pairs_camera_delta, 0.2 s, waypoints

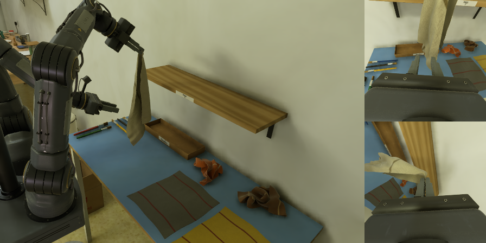R -162 -274 1026, 65 39 65, 58 -81 -10, 2. L -287 -56 1136, 78 19 59, 47 45 -76, 29. Base. Camera 784, 6 -88 -48

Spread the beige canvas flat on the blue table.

R: position x=+0 y=+0 z=+0 rotation rx=+0.1 ry=+0.0 rz=+0.0 grip=-2 | L: position x=+25 y=+19 z=-15 rotation rx=+0.2 ry=-3.5 rz=-1.9
